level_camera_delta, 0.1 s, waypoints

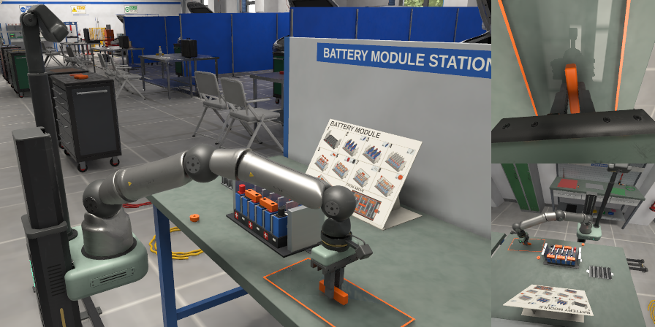R 195 608 898, 0 100 0, -81 0 -59, 16. Base. Camera 634, -1 31 95, 100 2 0

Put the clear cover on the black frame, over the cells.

R493447504500499500485
